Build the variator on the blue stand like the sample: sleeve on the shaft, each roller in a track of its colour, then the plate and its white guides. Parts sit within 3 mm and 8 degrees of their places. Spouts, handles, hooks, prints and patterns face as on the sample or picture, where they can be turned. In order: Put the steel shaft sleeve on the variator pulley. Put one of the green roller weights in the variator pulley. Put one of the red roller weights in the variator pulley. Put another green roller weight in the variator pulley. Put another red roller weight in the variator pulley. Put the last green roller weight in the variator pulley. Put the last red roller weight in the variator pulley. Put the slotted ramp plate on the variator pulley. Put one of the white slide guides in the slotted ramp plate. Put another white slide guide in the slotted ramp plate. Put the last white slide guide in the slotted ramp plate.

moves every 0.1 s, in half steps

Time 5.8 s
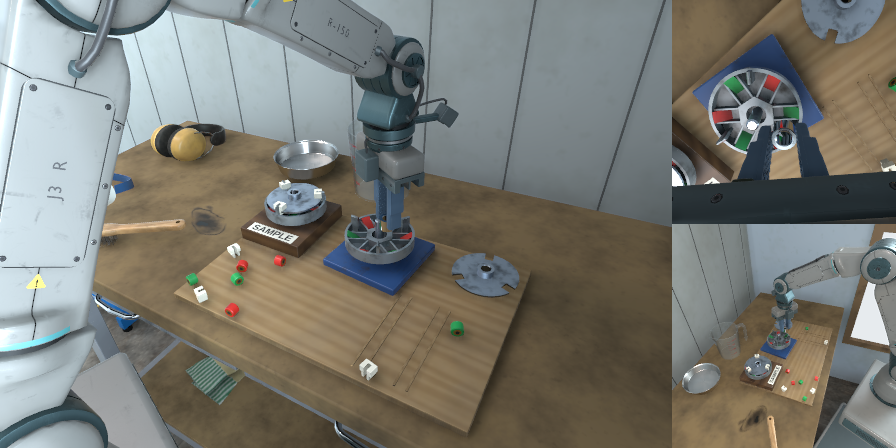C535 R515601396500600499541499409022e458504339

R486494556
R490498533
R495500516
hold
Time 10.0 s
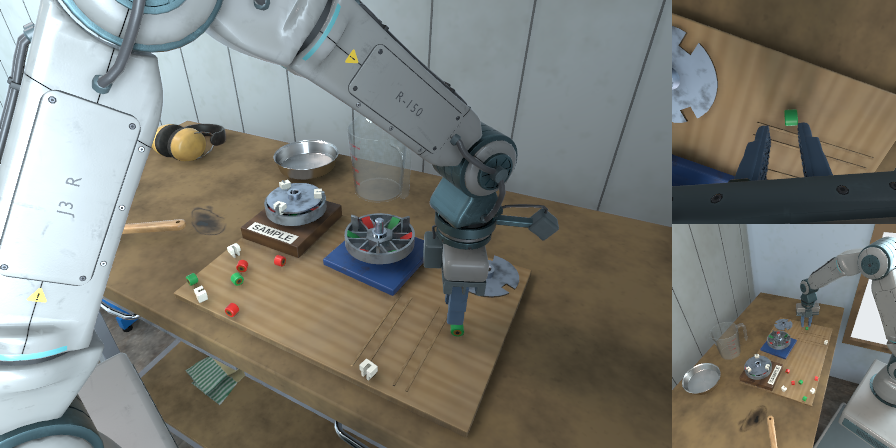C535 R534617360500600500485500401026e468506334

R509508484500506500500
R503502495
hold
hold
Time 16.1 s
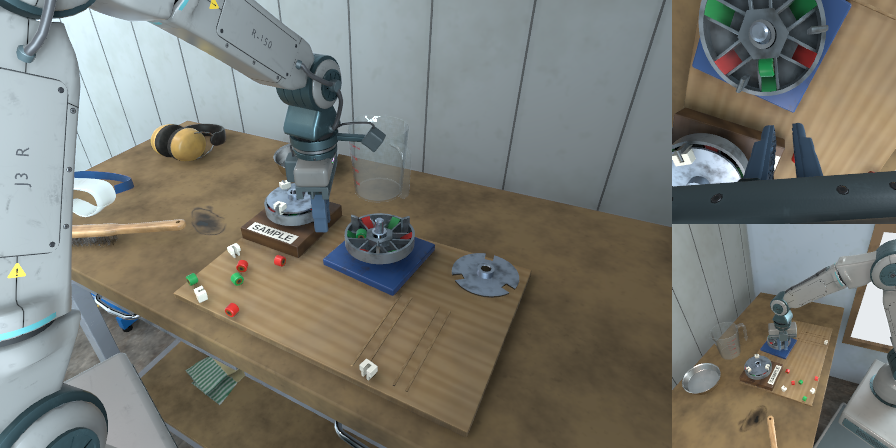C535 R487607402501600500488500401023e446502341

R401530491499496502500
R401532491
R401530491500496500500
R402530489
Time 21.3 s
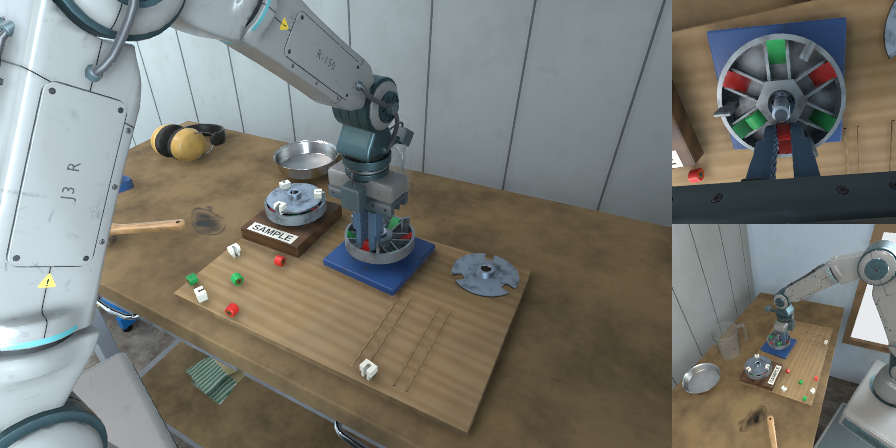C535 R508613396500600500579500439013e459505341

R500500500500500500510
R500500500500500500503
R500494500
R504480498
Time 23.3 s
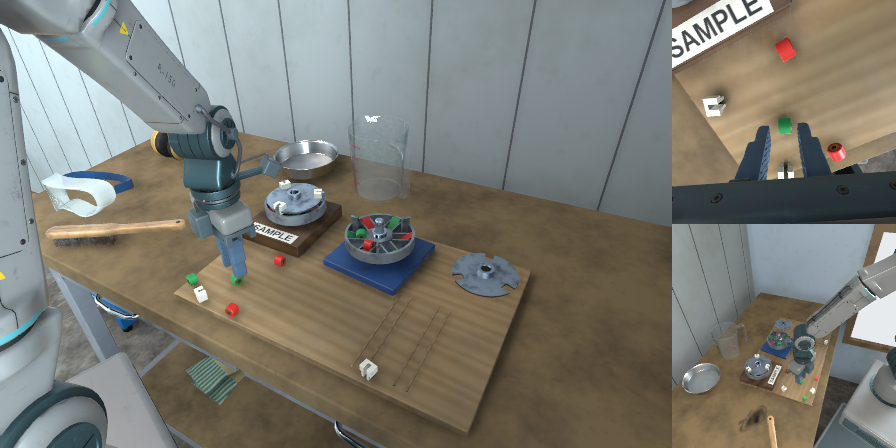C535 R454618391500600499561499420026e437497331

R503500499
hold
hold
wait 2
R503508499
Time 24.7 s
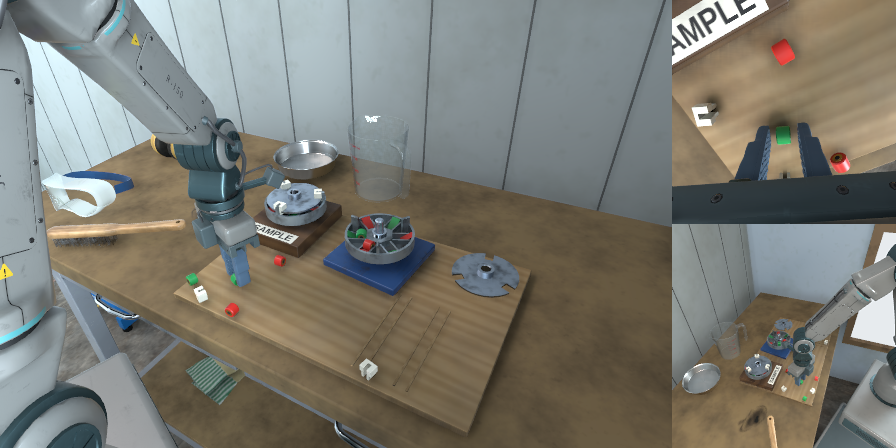C535 R454622391500600499560499420026e438498335

hold
hold
hold
R502498501
R502494501502500501497
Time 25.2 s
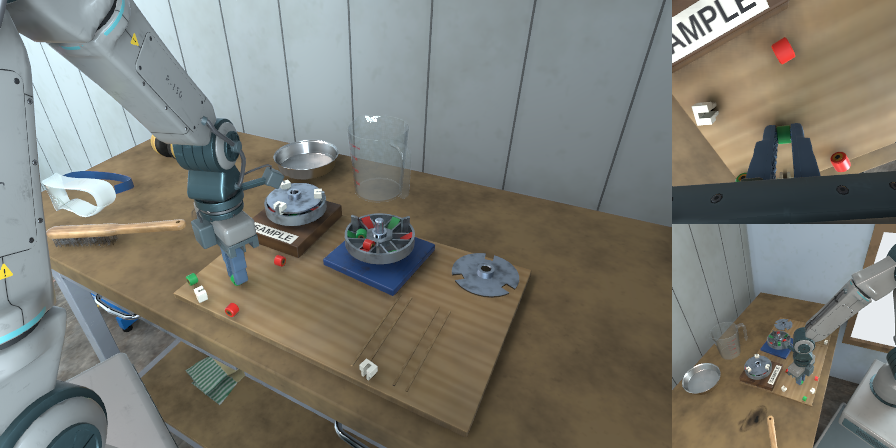C535 R454622391500600499560499420013e438498334

R502488501502500501505
R509478501
R522470506500498500500
R546466513498494499500
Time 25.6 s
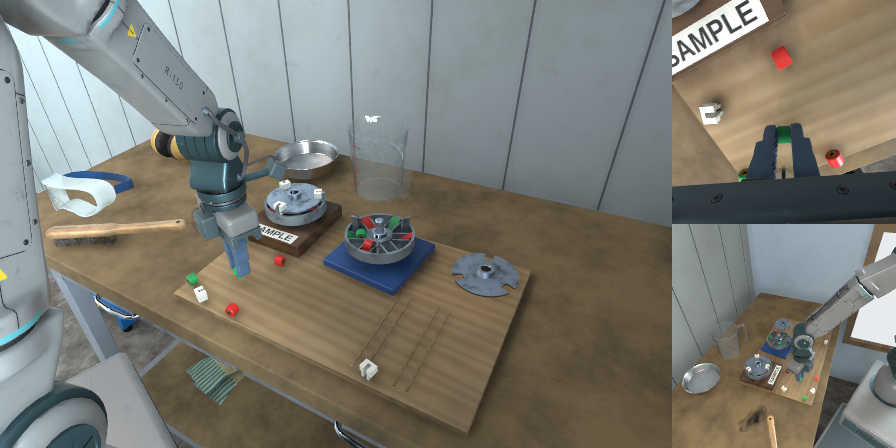C535 R457618391500600500561500420013e438497332

R567464520500492500500
R583466525500490500500
R592464525500488500500
R598464527501488498500
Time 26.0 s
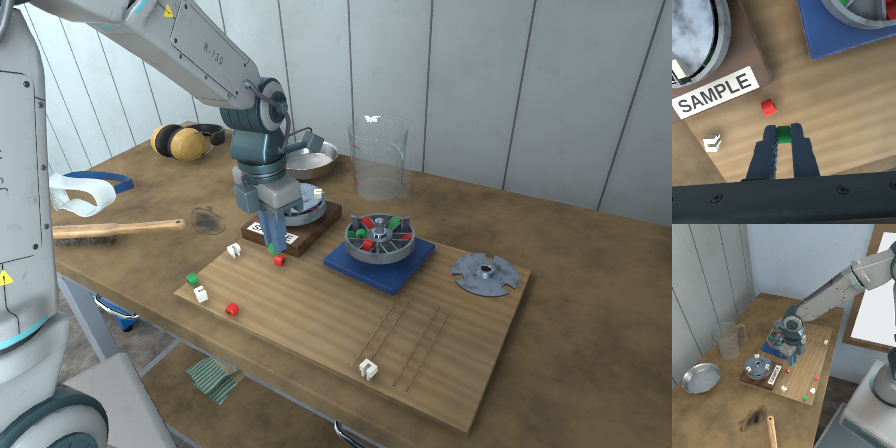C535 R473610396499600500566500425013e443498333

R600466528501488498500
R598466527500488500500
R597468528500488500500
R597476528500488500500
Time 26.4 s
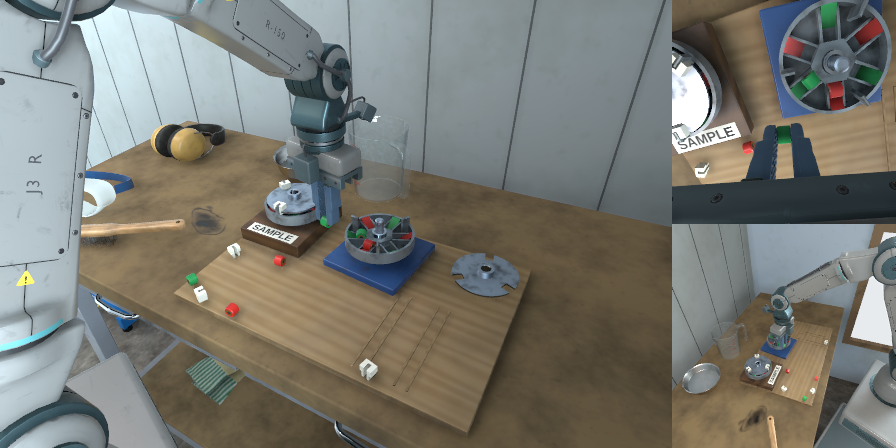C535 R495603402499600500573500431013e452502338

R595486527501488498500
R587494525501490498500
R574500520500492500500e536530533
R552510514500494500500e526526527
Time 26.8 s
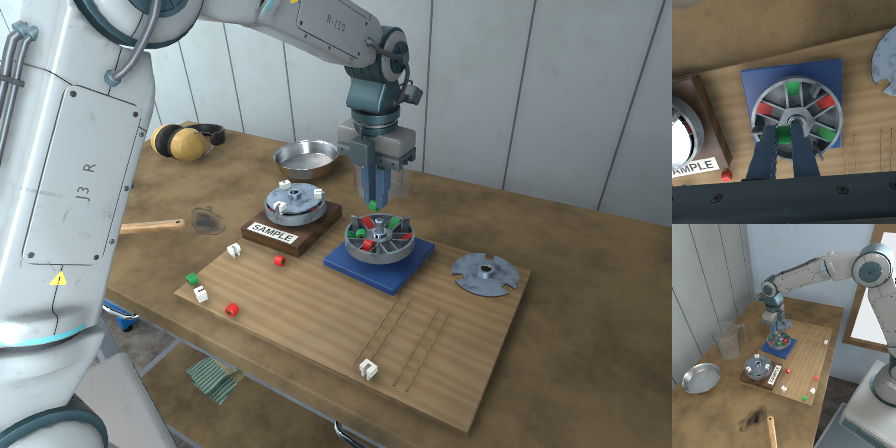C535 R513601407499600500578500437013e462508345

R532518509
R514522504501498498500
R503520502
R499514502
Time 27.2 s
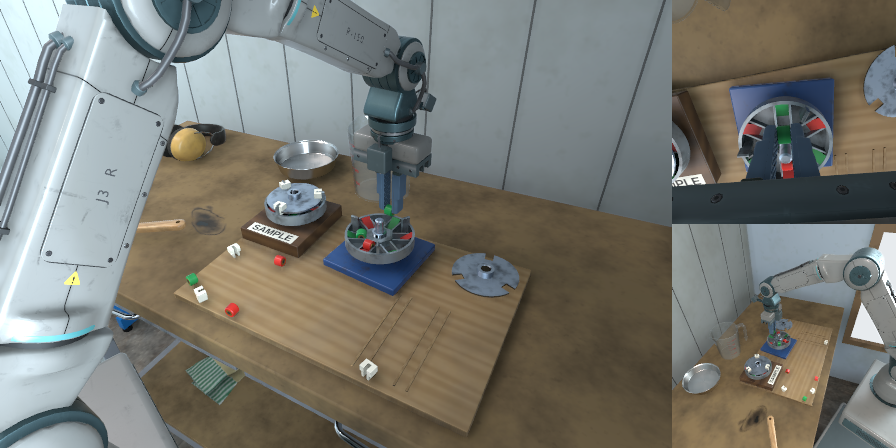C535 R518605408500600500579500439013e465511347

hold
hold
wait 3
R498498499
hold
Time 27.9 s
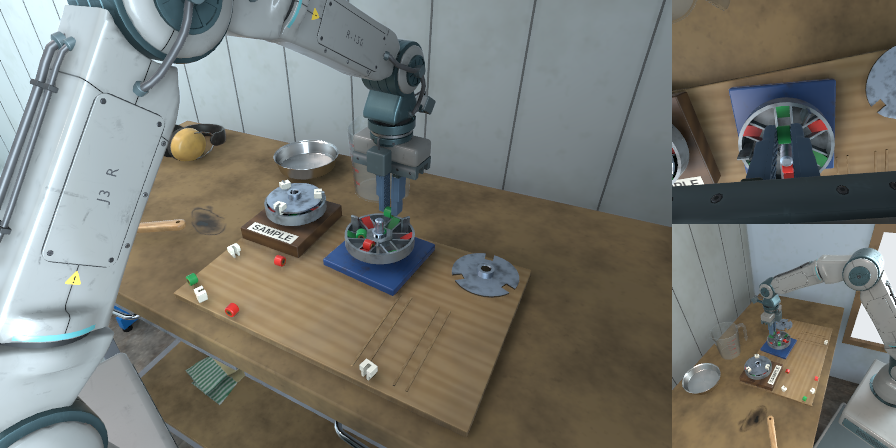C535 R518606408500600500579500439013e465511348

hold
hold
R500508500
R500514500
R500520500
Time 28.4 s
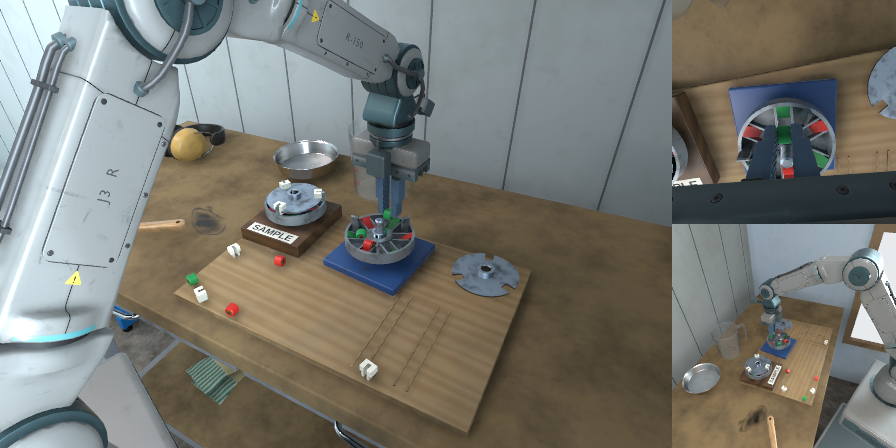C535 R517607408500600500579500439013e465512348

R500522500
R500522500
R500520500
R500514500
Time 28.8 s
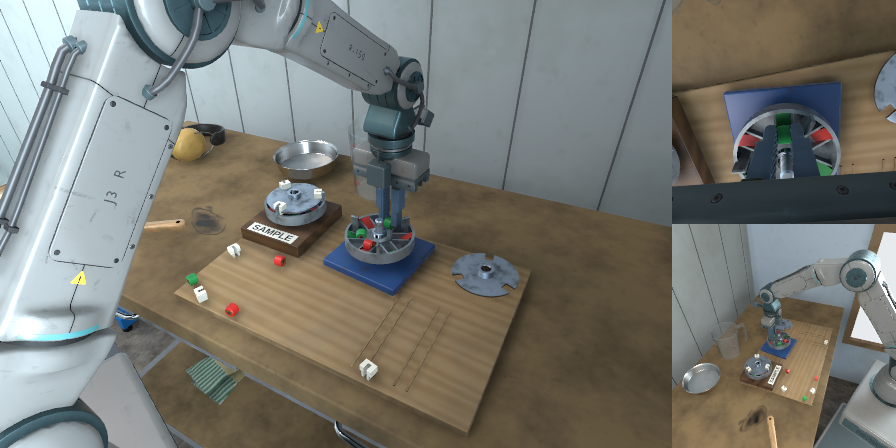C535 R518612408500600500579500439013e466513349

R500510500
R500504500
hold
hold
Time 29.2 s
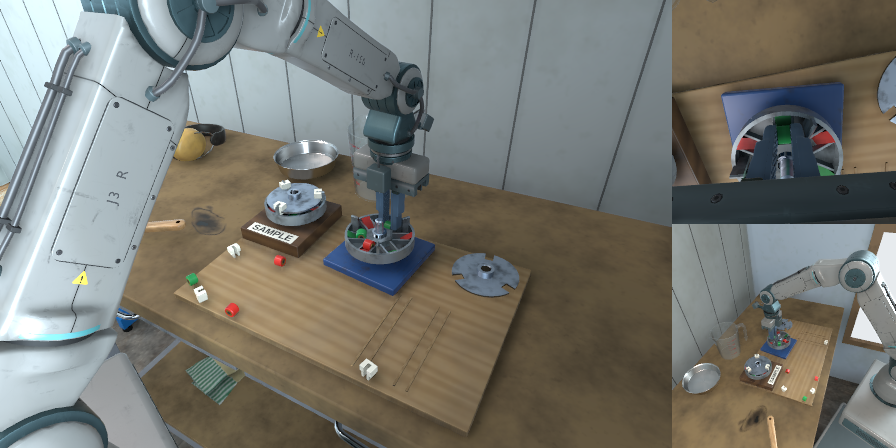C535 R517613408500600500579500439013e466513350

R500500500500500500510
R500500500500500500503
R503496499
R501488498
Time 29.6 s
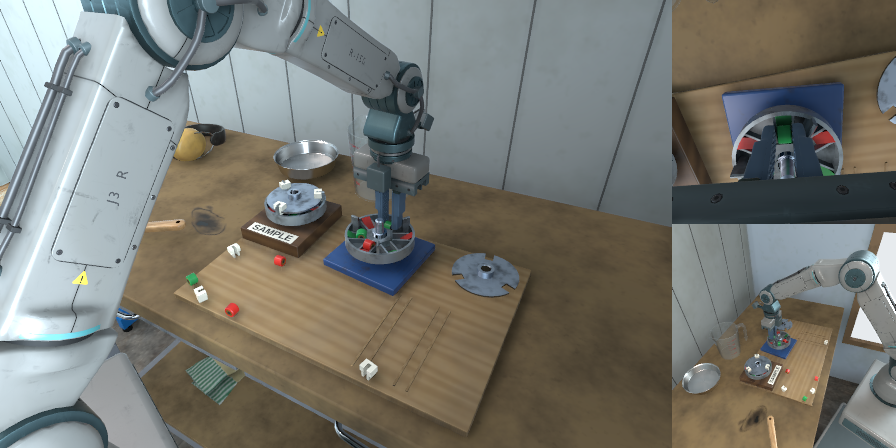C535 R518612409500600500579500439016e466513350

R500470500
R500452500
R492450498
R478464494500498500500
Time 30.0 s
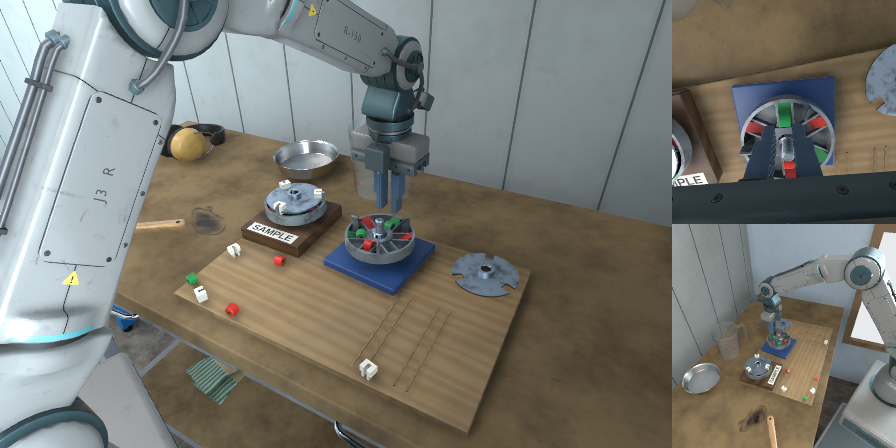C535 R516603408500600500579500439016e464511347

R456484493500496500510
R430502489500492500500
R413518486500492500500
R408530483500492500500
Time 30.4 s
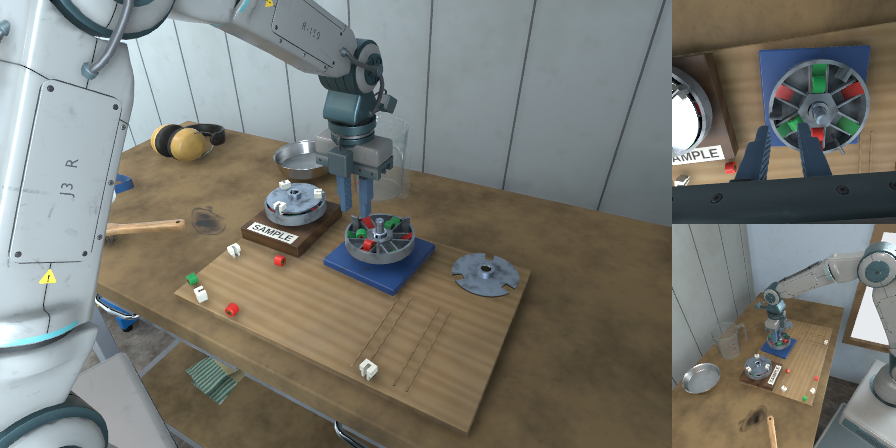C535 R501605406500600500582500443026e457505343

R408538483499490502500
R409540486499490502500
R409538486500492500500
R410538484500492500500
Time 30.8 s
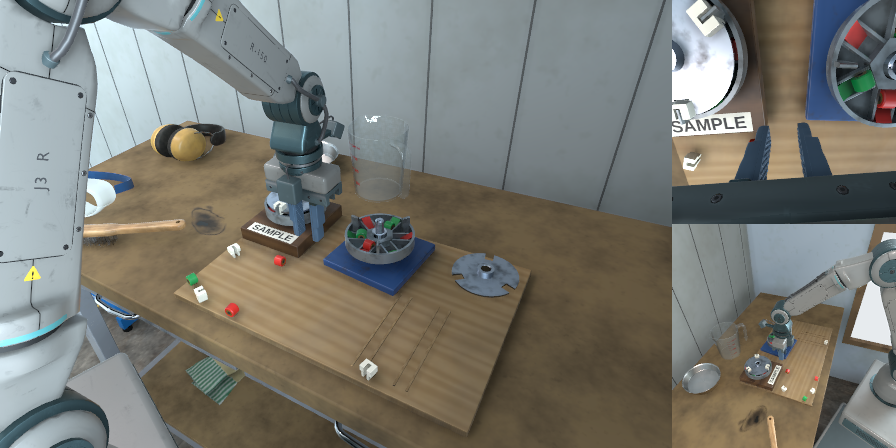C535 R481613403500600500586500449026e450502340

R420534486500492500500
R445524491500494500500
R469514494
hold
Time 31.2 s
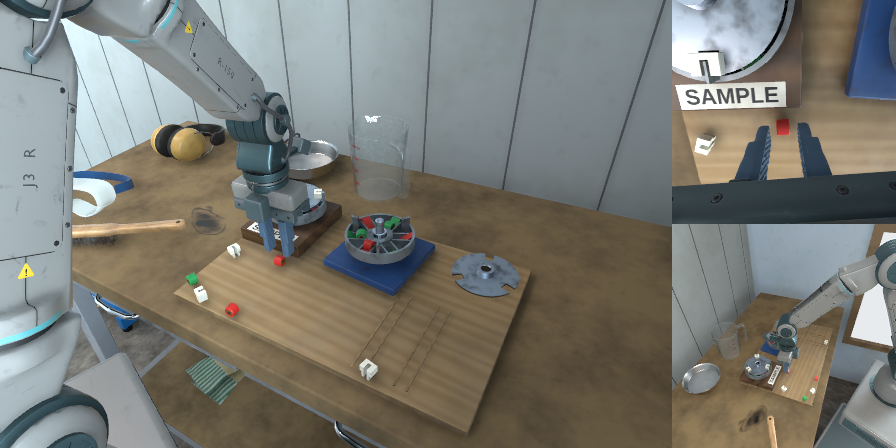C535 R470618401500600500588500452026e446501340

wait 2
R500500500
hold
R500506500
R500514500498498499500
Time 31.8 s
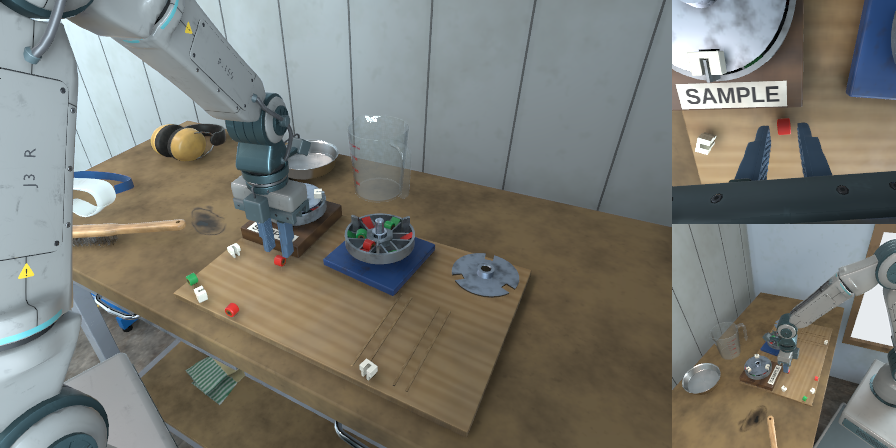C535 R470618401500600500588500452026e446501340

R500520500
R500518500
R500512500
R500506500502500501484
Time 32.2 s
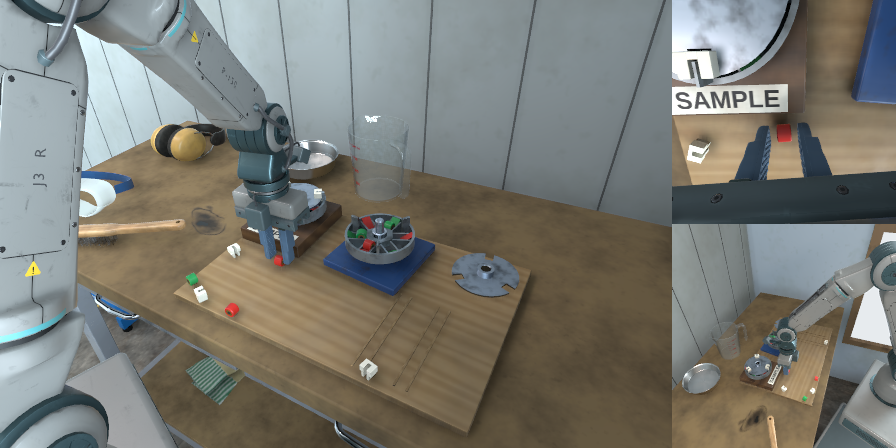C535 R470622401501600499588499453026e446502342

hold
hold
hold
R500498500
R500492500500500500496
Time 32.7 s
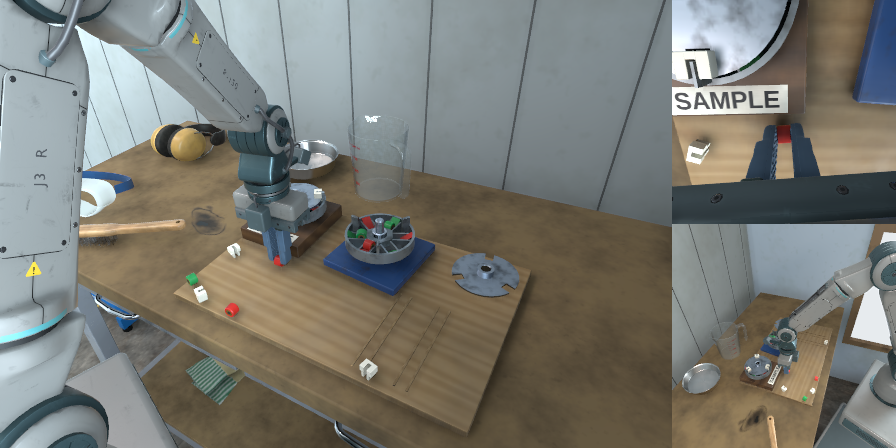C535 R470622401500600500588500453013e447502342

R502482501
R516466505500490500500
R535452507500478500500
R562446513500460500500
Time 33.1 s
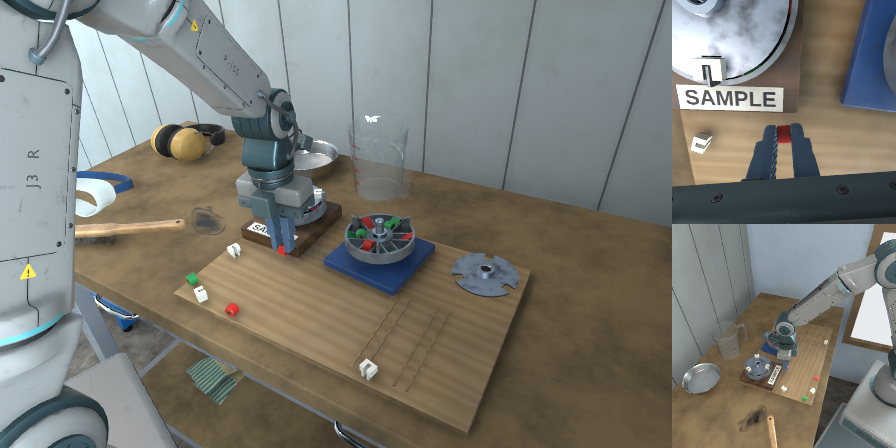C535 R474615402500600500592500460013e447501339

R585446517497446501500
R595446520497440501500
R596450521500438500500
R596466521503436499500
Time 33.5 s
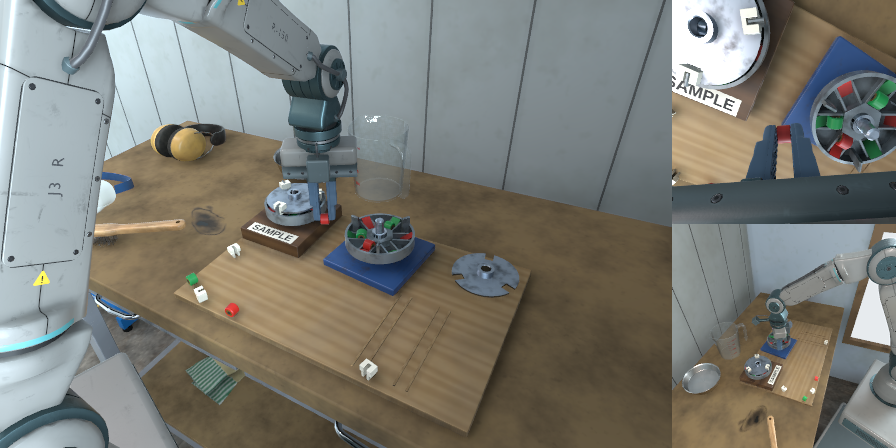C535 R493604406500600499600500501013e455503339

R593486519500440500500
R572508516500454500500
R545520510501470498500
R520518505501484498500
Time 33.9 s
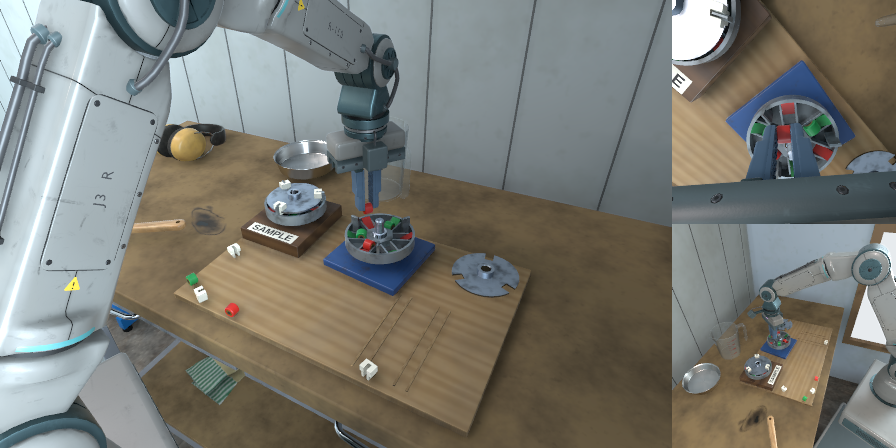C535 R509604409500600499593500536013e465509342

R506512501
hold
hold
hold
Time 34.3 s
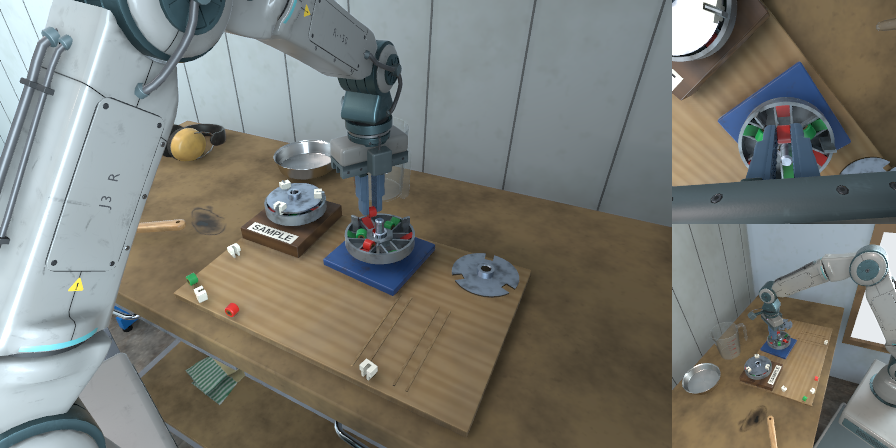C535 R509606410500600499593500538013e466509343

R500506500
R501514498
R501522498
R500524500
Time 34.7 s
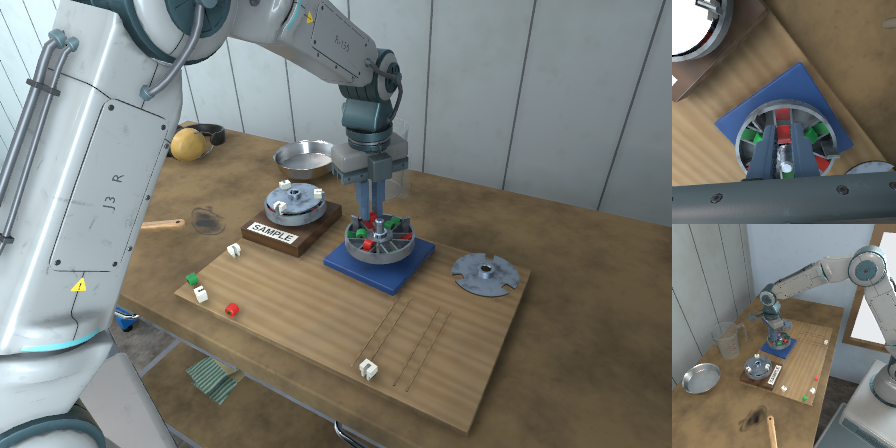C535 R510609409500600499593500538013e467510344

R500522500
R500518500
R500512500
R500508500
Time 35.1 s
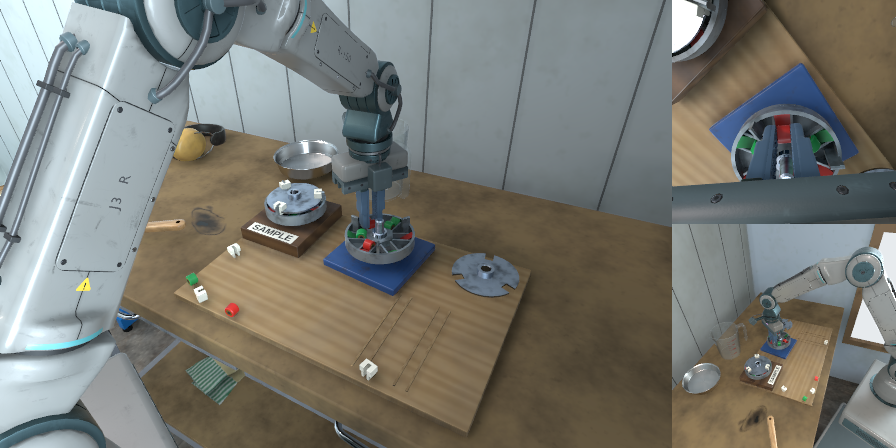C535 R510613409500600499593500538013e468511345

hold
hold
hold
R500500500500500500510
R500500500500500500503
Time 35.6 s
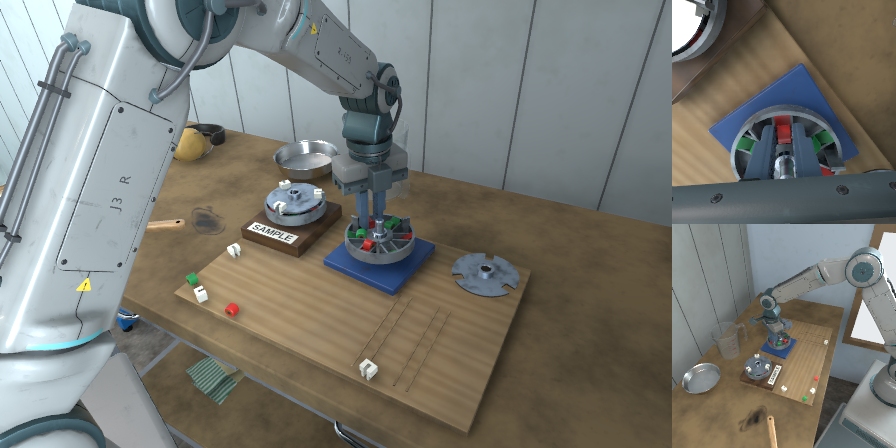C535 R510613410501600499593500538022e468512345

R497492498
R497478498
R498468499
R500466500
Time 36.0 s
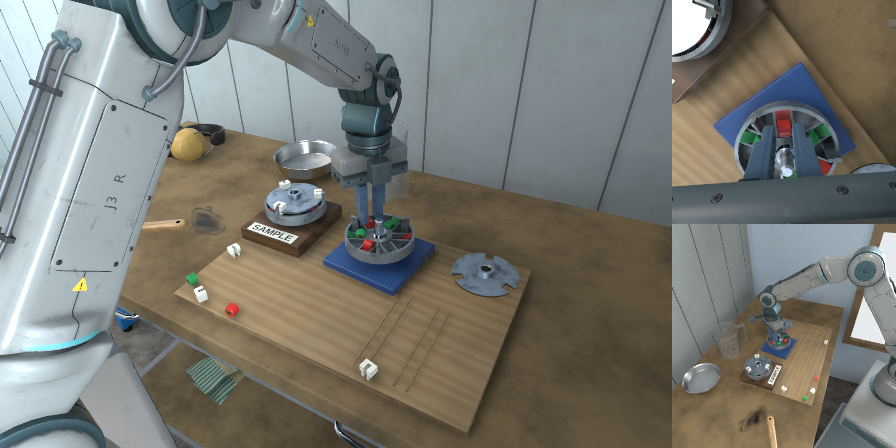C535 R509609409500600499593500538016e467510344

R492474498
R476488493500498500500
R450498487500494500510
R422504483500490500500
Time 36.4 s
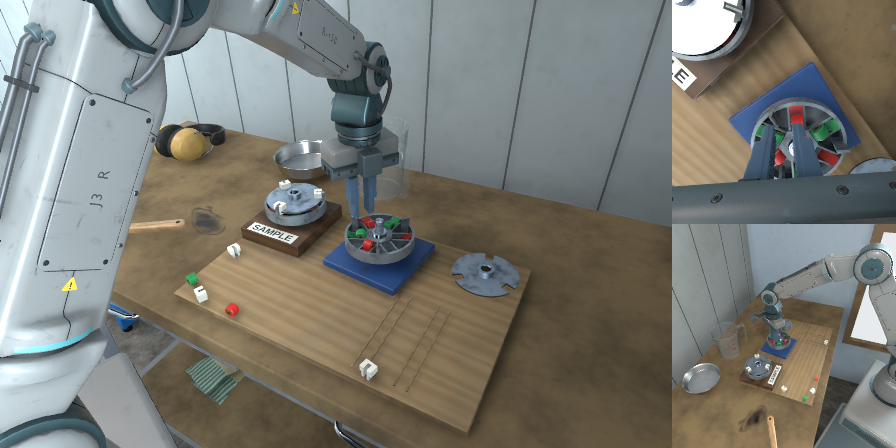C535 R504606408500600499592500540021e463507341

R403508476500488500500
R397514475500486500500
R399518474499486502500
R398520476499488502500
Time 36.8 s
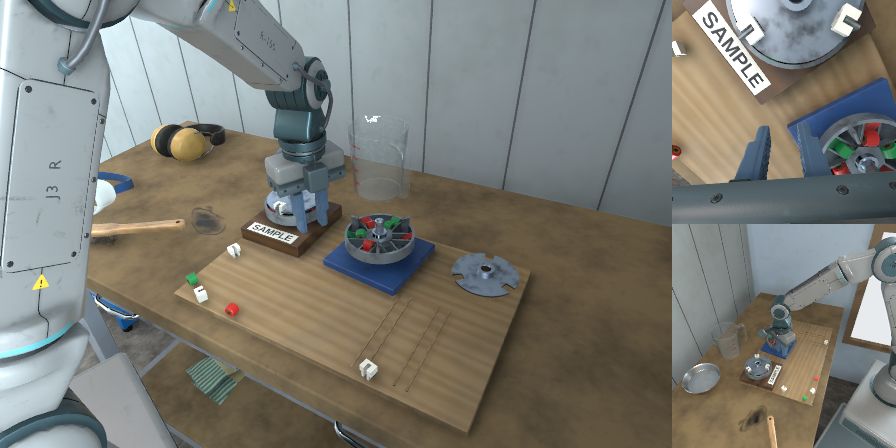C535 R483609403500600499587500548026e454501336

R398520476500488500500
R399520474500488500500
R399520474500488500500
R398520476499488502500
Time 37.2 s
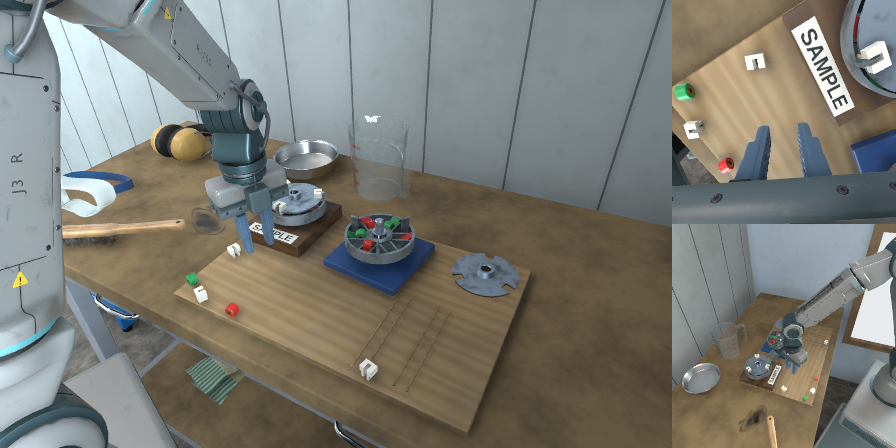C535 R461613398501600500583500556026e445498332

R398518476499486502500
R399518474500486500500
R414516478502490501500
R437512484501492503500
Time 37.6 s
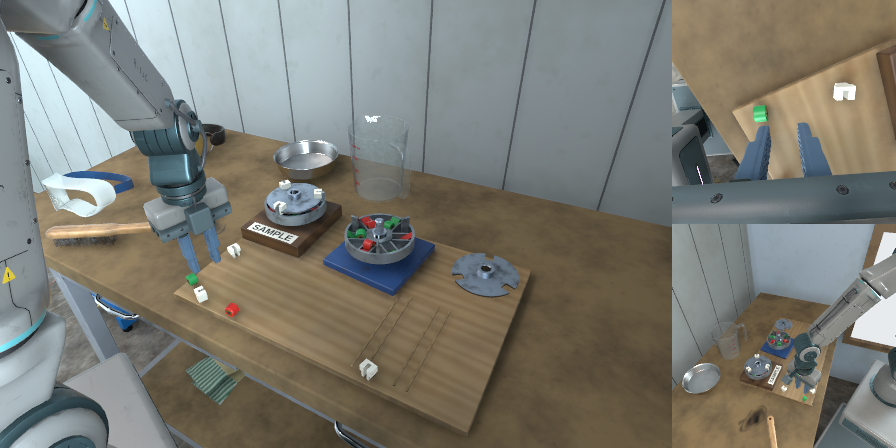C535 R440617393501600500577500563026e439496330

R466508492499496502500
R486502496
hold
hold
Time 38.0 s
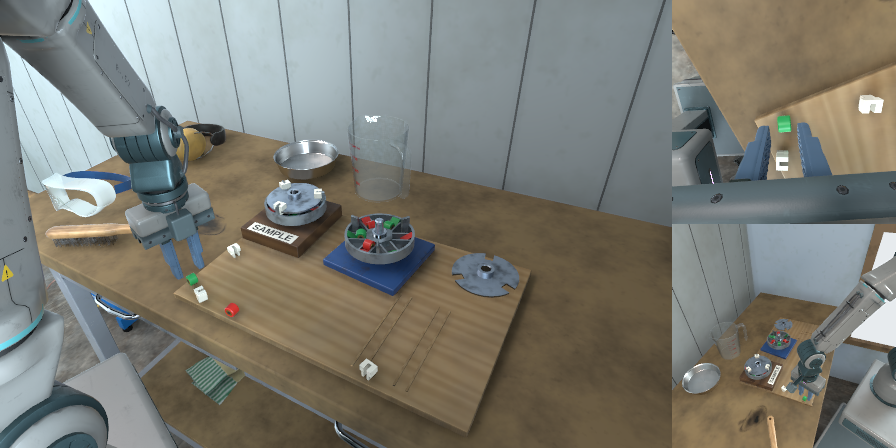C535 R435618391500600500576500565026e438496330

hold
R500508500500498500500
R500516500500496500500
R500520500
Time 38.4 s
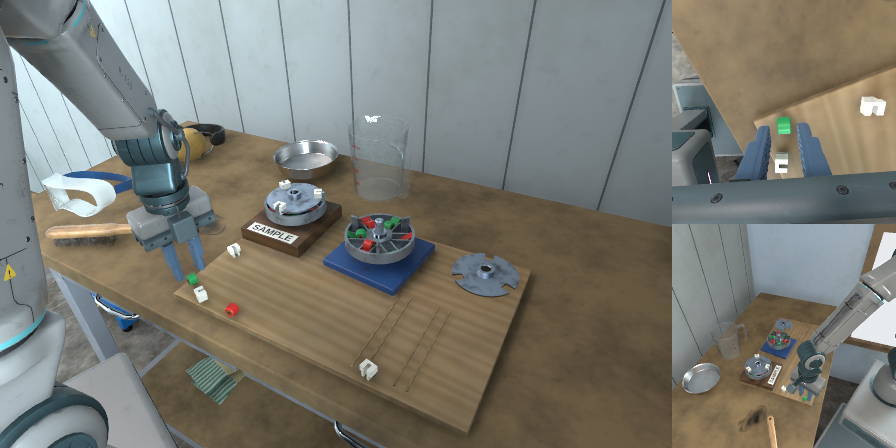C535 R435619392500600500575500566026e438497331

R501518498
R500510500
R502504501
hold
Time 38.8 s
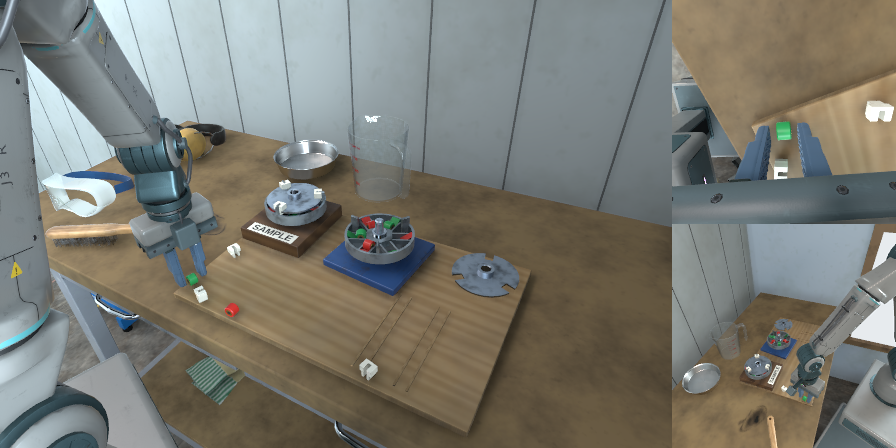C535 R435622392500600500575500566026e439497333

hold
R500500500500500500484
hold
hold
hold
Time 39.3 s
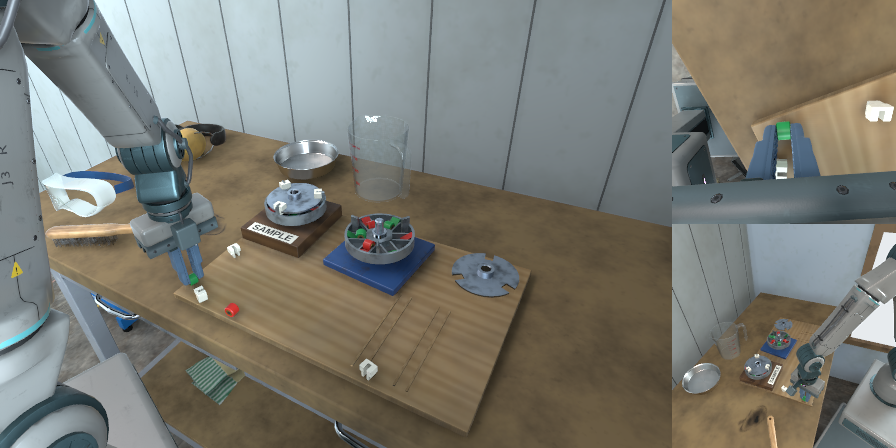C535 R435622392500600500575500566013e439497333

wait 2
R500500500500500500497
R500496500500500500505
R501492498
R510484499500502500500
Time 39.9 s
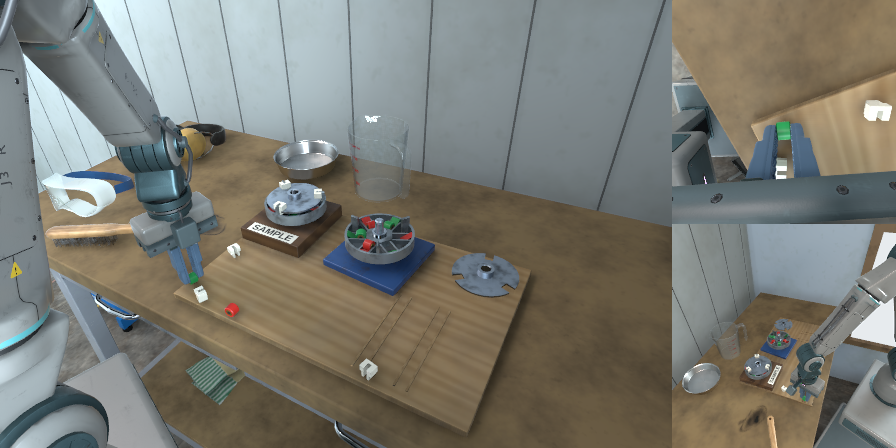C535 R435621392500600500575500566013e439497333

R525478501500504500500
R549474503500506500500
R572474503500508500500
R590474504500510500500
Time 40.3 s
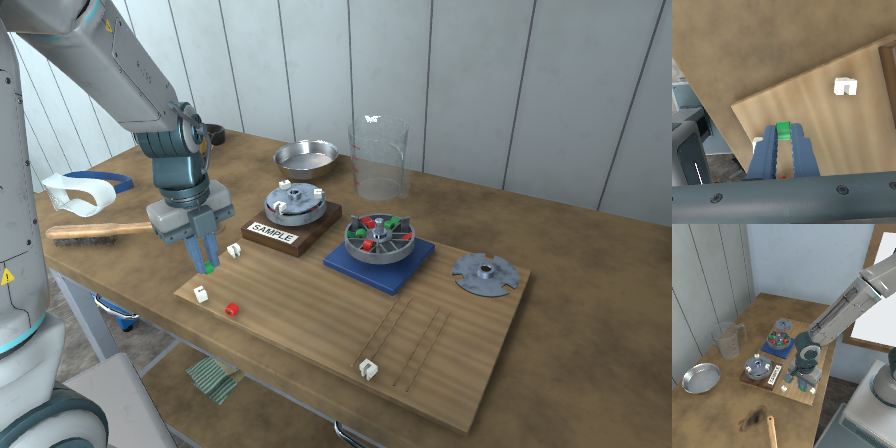C535 R445616392500600500578500563013e440496329

R602474504500512500500
R606474504500512500500
R608474505501514498500
R605474506501514498500
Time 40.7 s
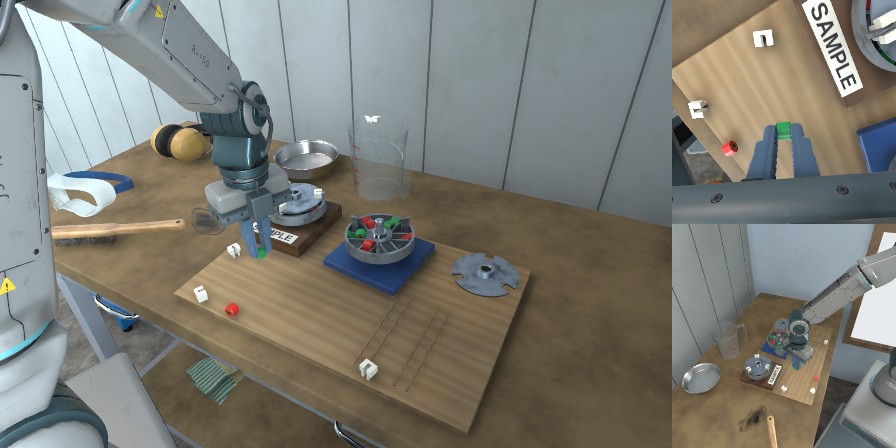C535 R468610393500600500583500555013e446497328

R605474506500512500500
R606474504498512499500
R606476504498512499500
R606474504501514498500
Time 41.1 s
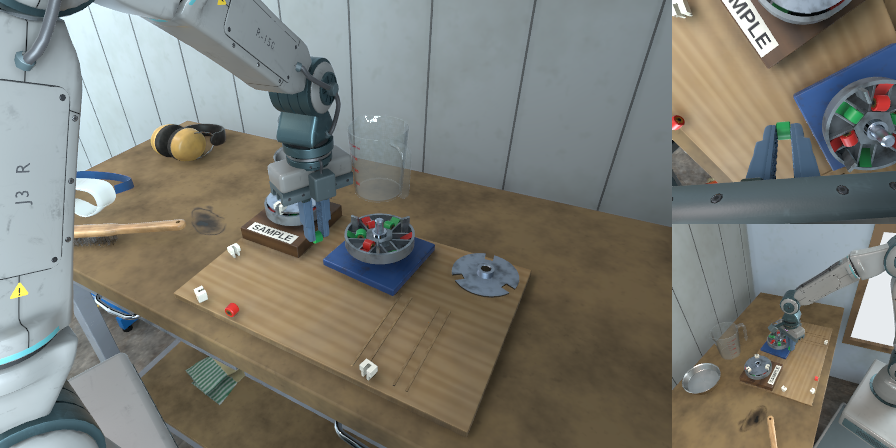C535 R490605394500600499588501547013e453499329

R604478505501514498500
R595492504500512500500
R580508505500508500500
R558518504501506498500
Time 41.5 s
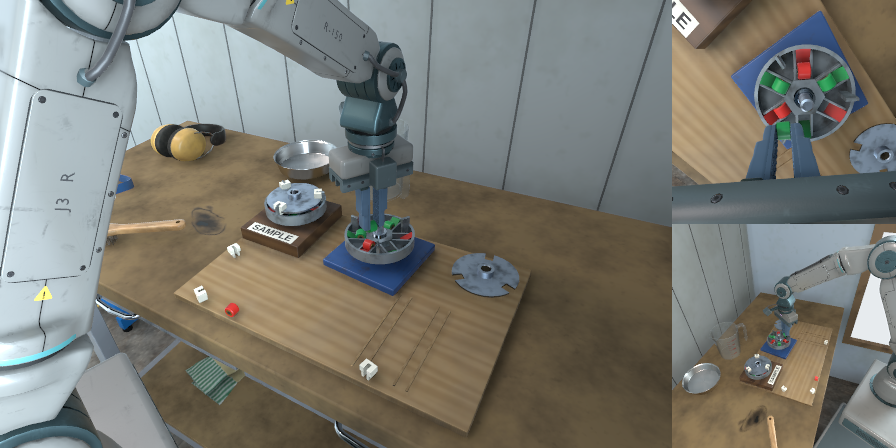C535 R511603395499600499592501540013e463504333

R537520501501504498500
R516512500
hold
hold
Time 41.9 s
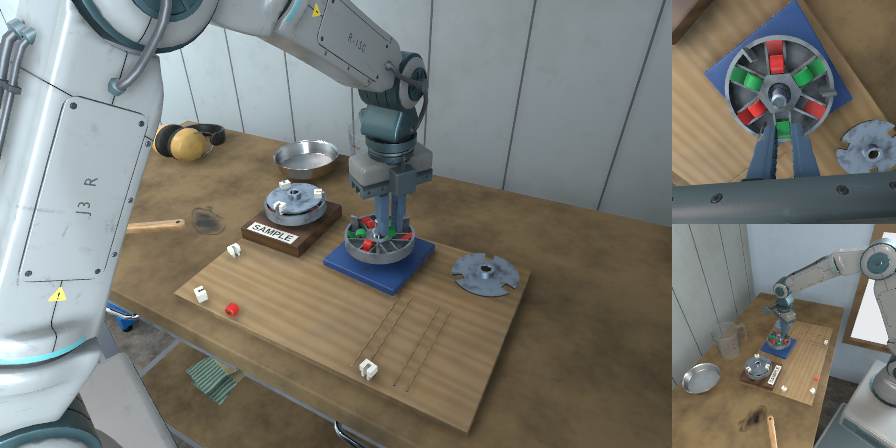C535 R516606395500600500593500538013e466506335

hold
hold
R497508501
R497514501
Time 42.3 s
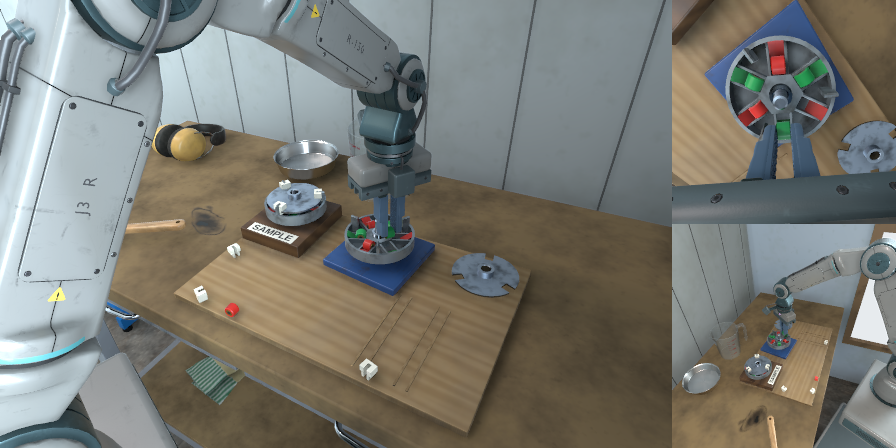C535 R515607395500600500593500538013e466506335

R500520500e500504512
R500522500
R500522500
R499518497
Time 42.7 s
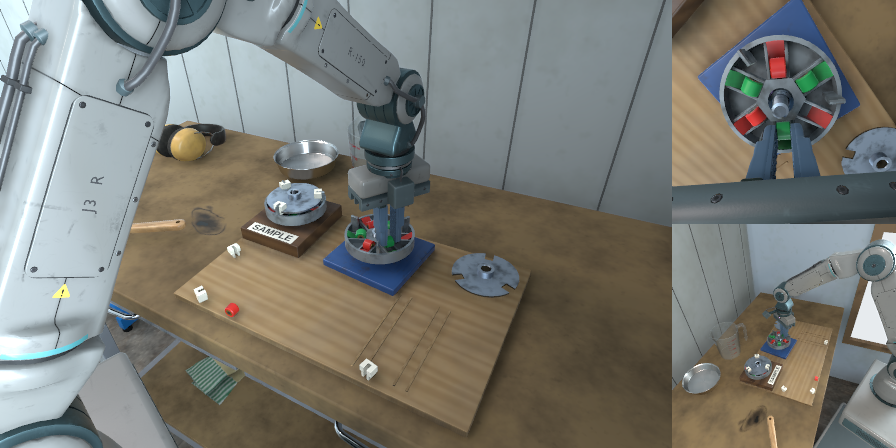C535 R515611395500600500593500538013e467507337

R501514498
R500508500
R500504500
hold
hold
